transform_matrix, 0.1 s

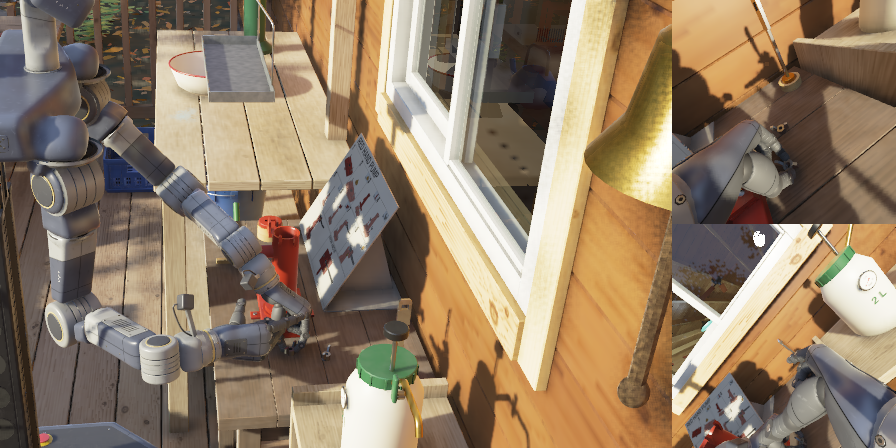R 437 -322 202, 51 86 -4, 86 -51 1, 72, tips 15 -12 123, 16 106 124, 6 43 78, -10 40 68, -21 39 63. L 501 -183 18, -4 -20 -98, -98 20 0, 4, tips 16 -33 124, 16 -60 125, 7 -45 63, -10 -42 56, -22 -42 51. Base. Camera 243 -1718 1132, 19 86 -47, 98 -18 6
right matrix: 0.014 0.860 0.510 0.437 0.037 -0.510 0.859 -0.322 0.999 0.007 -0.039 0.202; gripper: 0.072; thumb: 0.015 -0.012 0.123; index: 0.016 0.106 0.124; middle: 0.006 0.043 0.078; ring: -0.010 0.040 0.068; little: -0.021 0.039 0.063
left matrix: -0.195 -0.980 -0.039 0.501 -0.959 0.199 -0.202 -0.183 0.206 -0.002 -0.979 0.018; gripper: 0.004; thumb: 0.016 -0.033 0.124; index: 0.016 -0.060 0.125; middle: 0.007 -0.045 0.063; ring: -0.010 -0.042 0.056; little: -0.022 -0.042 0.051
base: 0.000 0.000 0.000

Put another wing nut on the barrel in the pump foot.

right matrix: 0.027 0.860 0.509 0.439 0.061 -0.510 0.858 -0.320 0.998 0.008 -0.066 0.200; gripper: 0.066; thumb: 0.015 -0.004 0.125; index: 0.015 0.098 0.126; middle: 0.006 0.043 0.074; ring: -0.010 0.040 0.066; little: -0.021 0.040 0.059
left matrix: -0.195 -0.980 -0.039 0.501 -0.959 0.199 -0.202 -0.182 0.206 -0.002 -0.979 0.023; gripper: 0.000; thumb: 0.016 -0.047 0.119; index: 0.017 -0.047 0.120; ring: -0.010 -0.043 0.056
